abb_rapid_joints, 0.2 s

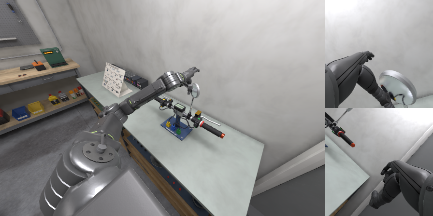R joints 5 75 -62 135 -57 -50 110, 391 -211 159, 62 16 -77, 74 19 64, 31, tips 12 9 91, 13 69 91, 5 36 62, -8 34 55, -18 32 50. L joints 43 55 -26 108 28 -53 53, 639 312 410, 64 -14 -75, -76 -19 -62, 81, tips 13 31 89, 18 -110 89, 4 -110 91, -10 -111 88, -26 -104 71. Torso joints 871. Base. Head 43 40. Camera 115 59 691, 56 53 -64, 69 -73 0
T_ROB_R: MoveAbsJ [4.9,75.4,-61.9,135.1,-57.0,-49.9,109.6], vmax, fine, tool0;
T_ROB_R: g_MoveTo 31.5;
T_ROB_R: Set_thumb [12.4,8.8,91.3];
T_ROB_R: Set_index [12.7,69.4,91.3];
T_ROB_R: Set_middle [5.1,36.4,61.9];
T_ROB_R: Set_ring [-8.4,33.9,55.4];
T_ROB_R: Set_little [-18.1,32.4,49.9];
T_ROB_L: MoveAbsJ [43.5,55.4,-26.4,108.4,27.8,-52.5,52.6], vmax, fine, tool0;
T_ROB_L: g_MoveTo 80.6;
T_ROB_L: Set_thumb [12.8,31.3,89.2];
T_ROB_L: Set_index [17.7,-110.1,89.5];
T_ROB_L: Set_middle [3.8,-110.5,91.4];
T_ROB_L: Set_ring [-10.5,-111.2,87.6];
T_ROB_L: Set_little [-25.6,-104.4,70.9];
Set_torso [871.0];
Set_base [0.0,0.0,0.0];
Set_head [43.4,39.8];

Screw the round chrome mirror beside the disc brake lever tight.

T_ROB_R: g_MoveTo 31.4;
T_ROB_R: Set_thumb [12.5,8.8,91.3];
T_ROB_R: Set_index [12.7,69.6,91.4];
T_ROB_R: Set_little [-17.7,32.5,49.4];
T_ROB_L: MoveAbsJ [48.9,55.8,-31.1,106.4,30.0,-53.6,42.6], vmax, fine, tool0;
T_ROB_L: Set_thumb [12.3,31.4,89.2];
T_ROB_L: Set_index [17.6,-110.1,89.4];
T_ROB_L: Set_middle [3.8,-110.0,92.0];
T_ROB_L: Set_ring [-10.4,-111.2,87.6];
T_ROB_L: Set_little [-25.5,-104.8,70.3];
Set_base [-0.1,0.0,0.0];
